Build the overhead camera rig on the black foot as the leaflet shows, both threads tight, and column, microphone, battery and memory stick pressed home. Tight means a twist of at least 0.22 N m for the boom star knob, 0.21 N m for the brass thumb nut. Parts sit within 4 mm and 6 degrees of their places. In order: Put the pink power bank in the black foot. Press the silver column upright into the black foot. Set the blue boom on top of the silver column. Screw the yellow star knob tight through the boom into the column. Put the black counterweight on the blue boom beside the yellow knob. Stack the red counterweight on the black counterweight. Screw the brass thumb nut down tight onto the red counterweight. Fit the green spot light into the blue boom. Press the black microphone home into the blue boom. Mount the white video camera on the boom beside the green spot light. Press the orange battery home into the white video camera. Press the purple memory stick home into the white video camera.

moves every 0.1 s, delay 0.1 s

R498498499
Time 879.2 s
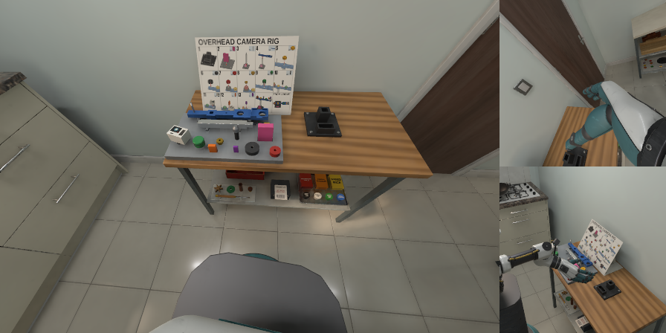C556 R608524323495542591599514499096t515488623i521606624m504606625r487607622l472604602e594488203 E509546

R498496499
R498490498e502495498
R498482498e501485498
R498475497501500500500e500477498
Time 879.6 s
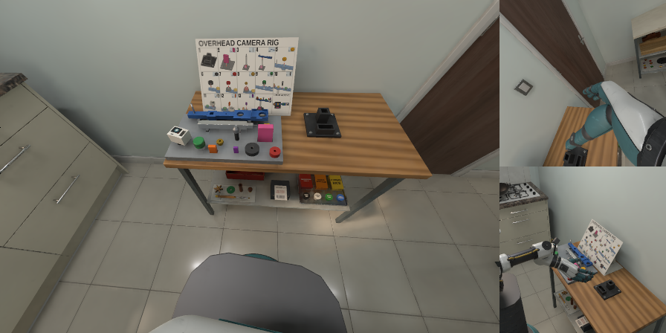C555 R608523323495542591599514499096t515488623i521606624m504606625r487607622l472604602e593489203 E509546

R498473498e499475498
R499472499e498475499
R499476500e499476500
R499477500e499476500
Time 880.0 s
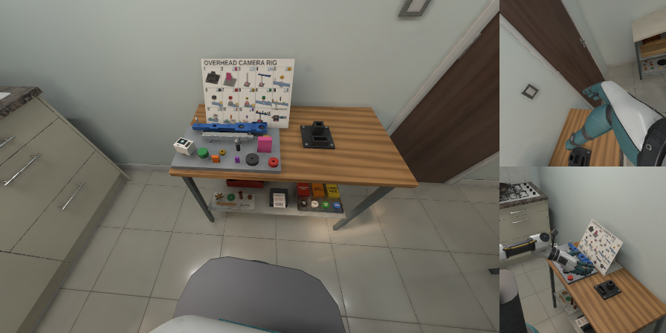C553 R609523328495541591599514499096t515488623i521606624m504606625r487607622l472604602e592489208 E509546

R499477500e500476500
R498477500e500476500
R498479500e500477501
R499479500e500478501
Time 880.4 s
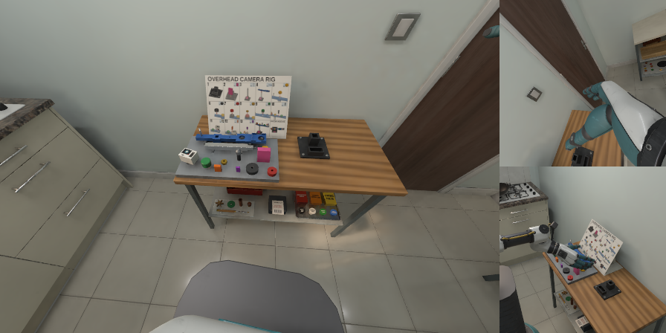C551 R610524332495541591599514499096t515488623i521606624m504606625r487607622l472604602e591487212 E509546

R499478500e500478501
R499479501e500478501
R498479501e500478501
R498480501e501479501
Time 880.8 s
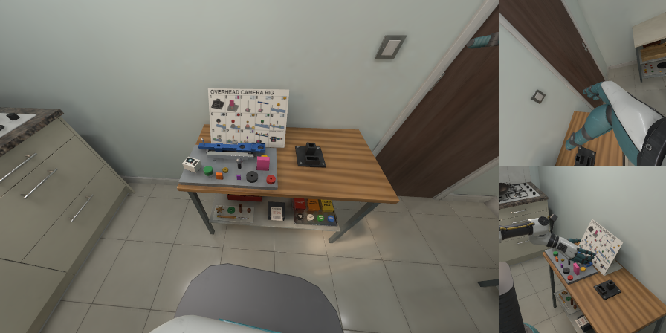C549 R611526336495541591599514499096t515488623i521606624m504606625r487607622l472604602e591487217 E509546

R499481501e502479502
R499487501e503480503
R499493501499500500500e503488502
hold
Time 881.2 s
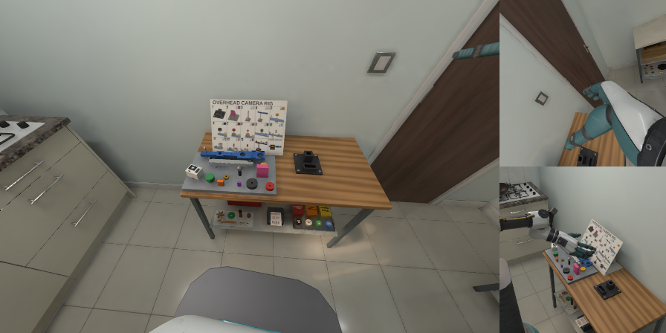C547 R611529339495541591599514499096t515488623i521606624m504606625r487607622l472604602e590487221 E509546

hold
hold
hold
hold
B501501505
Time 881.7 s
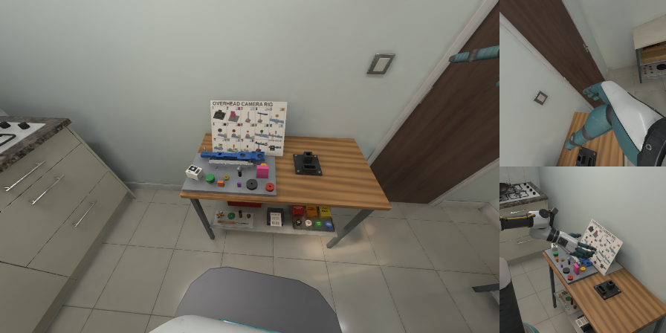C548 R611529340495542591599514499096t515488623i521606624m504606625r487607622l472604602e590486221 E509546

B504505517
B507509532
B510514546
B512517557
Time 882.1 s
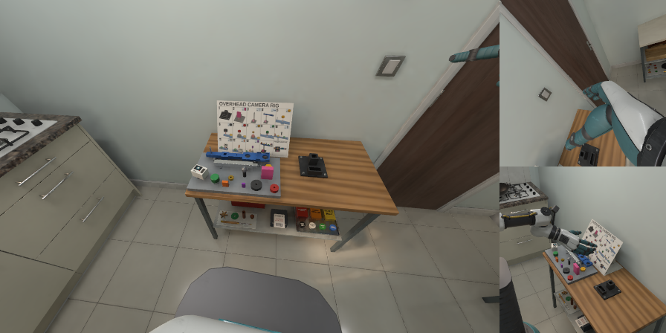C547 R611529340495541591599515499096t515488623i521606624m504606625r487607622l472604602e589486223 E509546

B514520566
B514521571
B514522573
B514521571
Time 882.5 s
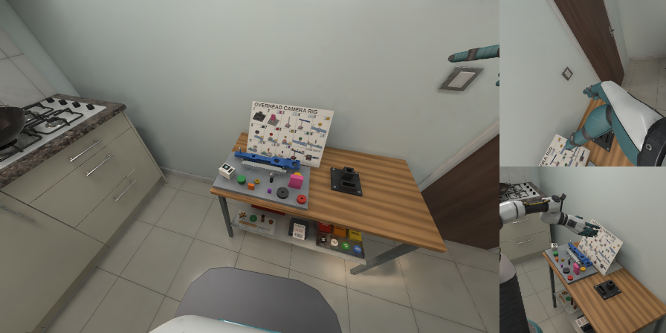C548 R611529340495542591599514499096t515488623i521606624m504606625r487607622l472604602e589486221 E509546

B514519566
B512516557
B509513545
B506509532
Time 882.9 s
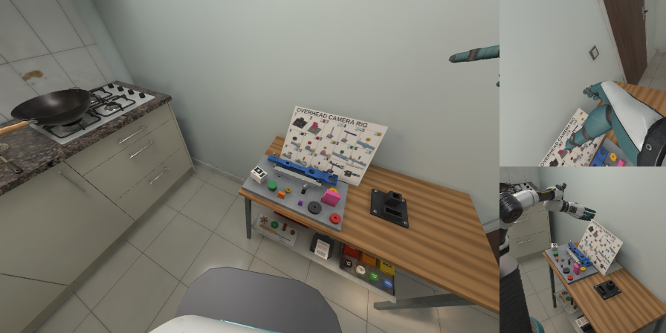C548 R611529339495542591599514499096t515488623i521606624m504606625r487607622l472604602e591486221 E509546

B504505517
hold
hold
hold
